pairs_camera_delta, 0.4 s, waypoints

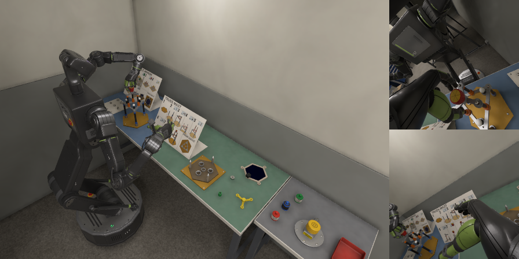R -192 -30 1245, -47 -30 83, 87 -27 40, 96, tips 15 -12 123, 21 106 124, 4 106 125, -13 107 122, -28 104 102. L -468 -311 1700, -4 77 64, 57 -50 65, 48, tips 15 -16 124, 24 -78 126, 6 -78 125, -10 -40 65, -22 -39 59. Base. Camera 1141, 4 -78 -63

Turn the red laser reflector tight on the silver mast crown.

R: position x=-1 y=+0 z=+0 rotation rx=+0.0 ry=+0.0 rz=-0.1 thumb thumb_x=+0 thumb_y=+0 thumb_z=+0 index index_x=+0 index_y=+0 index_z=+0 ring ring_x=+0 ring_y=+0 ring_z=+0 | L: position x=-2 y=+0 z=+0 rotation rx=+2.4 ry=-38.3 rz=-31.6 grip=-1 thumb thumb_x=+0 thumb_y=+2 thumb_z=+0 index index_x=+0 index_y=+0 index_z=+0 middle middle_x=+0 middle_y=-1 middle_z=+0 ring ring_x=+0 ring_y=+1 ring_z=+0 little little_x=+0 little_y=+0 little_z=+0 | base forward=+0 left=+0 turn_left=+0.0
